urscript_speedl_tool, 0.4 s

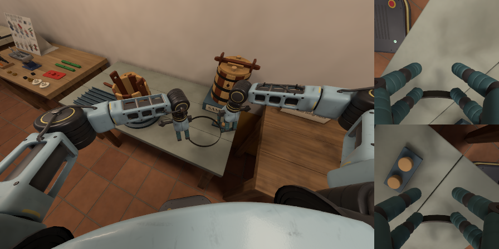R 190 530 361, -3 100 -1, 22 0 -98, 36, tips 18 -26 131, 19 26 131, -19 26 131, -19 -26 131. L -27 530 314, 2 100 1, -22 0 98, 35, tips 19 26 131, 19 -26 131, -19 -26 131, -19 26 131. Base. Head -9 55. Camera 635, 0 82 57, 100 0 0

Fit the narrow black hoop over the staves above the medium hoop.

speedl(in_tool([-0.143, -0.081, -0.130, 0.00, -0.11, 0.07]), a=5) # right
rq_move(171) # right
set_thumb([0.000, 0.000, 0.000]) # right
set_index([0.000, 0.000, 0.000]) # right
set_middle([0.000, 0.000, 0.000]) # right
set_ring([0.000, 0.000, 0.000]) # right
speedl(in_tool([0.130, 0.095, -0.143, -0.01, -0.11, 0.07]), a=5) # left
rq_move(174) # left
set_thumb([0.000, 0.000, 0.000]) # left
set_index([0.000, 0.000, 0.000]) # left
set_middle([0.000, 0.000, 0.000]) # left
set_ring([0.000, 0.000, 0.000]) # left
set_base([0.000, 0.000, 0.000])
set_head([0.00, 0.00])
